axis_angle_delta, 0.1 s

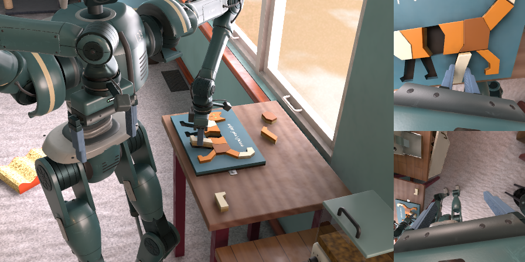R 386 -250 495, 0 0 -100, 0 -100 0, 110. L 83 354 49, -1 -1 -100, 63 -77 0, 23. Base. Camera 1052 -715 1070, -56 61 -56, 72 69 3

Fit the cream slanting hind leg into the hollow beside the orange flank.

right position: 0.0 0.0 0.0
left position: -0.1 0.0 -0.1; rotation: -0.05 0.06 -1.00 0.5; gripper: 1.8
base: 0.0 0.0 0.0
